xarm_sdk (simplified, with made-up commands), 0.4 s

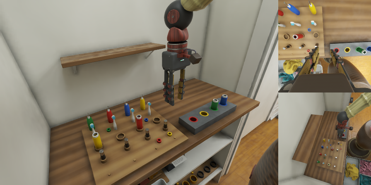R 492 120 158, -1 -1 -100, -19 -98 2, 43. Base. Camera 220 510 432, 70 -54 -47, -64 -76 -7
arm.set_servo_cartesian([491.5, 120.4, 158.2, 179.1, 0.6, -10.9])
arm.set_gripper_position(277)
base.move(0.0, 0.0, 0.0)

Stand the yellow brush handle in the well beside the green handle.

arm.set_servo_cartesian([529.7, 219.4, 149.5, 179.9, 0.5, -10.8])
base.move(0.0, 0.1, 0.0)
